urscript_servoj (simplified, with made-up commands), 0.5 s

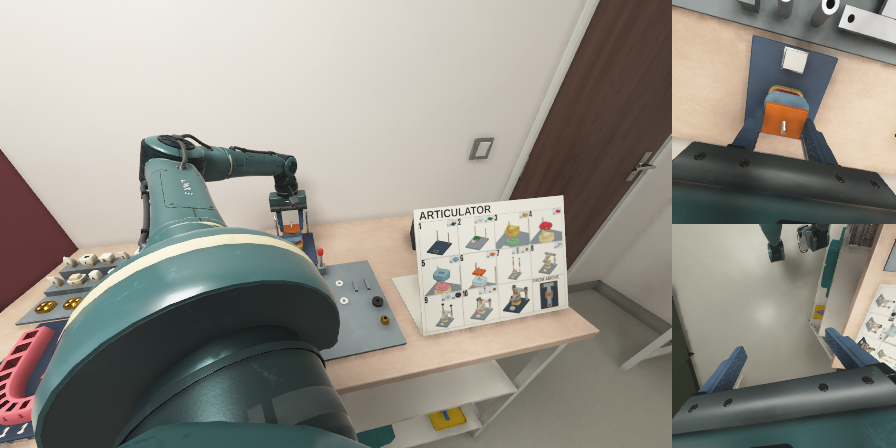R joints 137 37 -105 100 -51 98 -119, 389 -148 372, 0 0 -100, 0 100 0, 110. L joints 35 104 -58 72 108 -73 40, 262 698 104, 0 0 -100, -94 33 0, 53. Torso joints 424. Base. Head 60 32. Camera 74 77 513, 42 73 -53, 86 -50 0
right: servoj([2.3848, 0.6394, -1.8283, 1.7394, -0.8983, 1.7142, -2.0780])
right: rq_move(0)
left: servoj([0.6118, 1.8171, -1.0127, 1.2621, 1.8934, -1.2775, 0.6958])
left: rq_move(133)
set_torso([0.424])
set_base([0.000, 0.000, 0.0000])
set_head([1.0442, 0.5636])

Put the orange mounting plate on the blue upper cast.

left: servoj([0.6093, 1.8144, -1.0274, 1.2661, 1.8972, -1.2601, 0.6971])
left: rq_move(155)
set_head([1.0416, 0.5641])
